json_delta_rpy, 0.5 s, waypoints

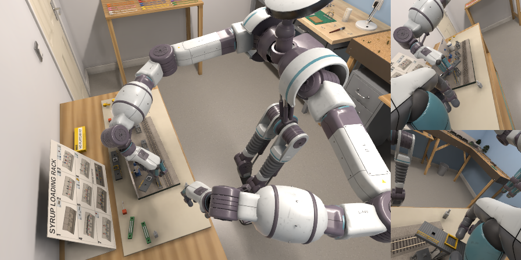R 671 145 988, -1 0 -100, -76 65 1, 14, tips 25 34 133, 27 80 136, 9 56 80. L 541 400 1081, 0 0 -100, -42 91 0, 51, tips 22 -22 153, 30 -93 155, 6 -94 155. Base. Camera 687 809 1958, -21 -64 -74, -95 31 -1

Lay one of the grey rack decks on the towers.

{"right": {"position": {"x": -3.9, "y": -87.4, "z": 5.0}, "rotation": {"roll": -0.9, "pitch": 1.4, "yaw": 33.1}, "grip": 0.00, "thumb": {"thumb_x": 0.7, "thumb_y": 6.1, "thumb_z": -2.2}, "index": {"index_x": 0.7, "index_y": -5.5, "index_z": -2.5}, "middle": {"middle_x": 0.0, "middle_y": -0.3, "middle_z": 0.8}}, "left": {"position": {"x": 0.2, "y": 0.2, "z": 0.5}, "thumb": {"thumb_x": 0.1, "thumb_y": 0.5, "thumb_z": 0.0}, "middle": {"middle_x": 0.0, "middle_y": -0.4, "middle_z": 0.0}}, "base": {"forward": -0.1, "left": 0.1, "turn_left": 0.0}}
